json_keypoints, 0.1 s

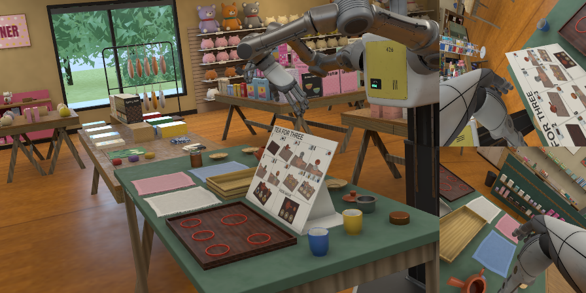R 387 -522 412, 0 0 -100, 100 0 0, 104, tips 9 -10 133, 25 112 135, 7 113 135, -11 113 131. L 569 30 363, -41 -36 -84, 24 -93 28, 104, tips 9 10 133, 25 -112 135, 6 -113 135, -11 -113 131. Base. Camera 1345 1420 593, -34 -92 -21, -92 37 -11
{"right": {"points": [387.0, -521.9, 532.5, 324.9, -521.6, 412.6, 448.6, -521.6, 412.4], "thumb": [8.8, -10.0, 133.1], "index": [24.9, 112.3, 134.9], "middle": [6.5, 112.7, 135.3], "ring": [-11.4, 113.1, 131.3]}, "left": {"points": [617.4, 73.0, 463.3, 583.4, -27.7, 380.1, 553.8, 87.2, 345.2], "thumb": [8.8, 9.9, 133.1], "index": [24.9, -112.5, 134.8], "middle": [6.5, -112.6, 135.3], "ring": [-11.4, -113.2, 131.3]}, "base": [0.0, 0.0, 0.000]}

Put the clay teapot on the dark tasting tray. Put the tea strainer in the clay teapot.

{"right": {"points": [387.1, -521.4, 533.0, 325.1, -521.3, 413.0, 448.8, -521.3, 412.9]}, "left": {"points": [621.1, 82.1, 459.9, 596.8, -20.3, 375.4, 552.3, 90.7, 344.0]}}
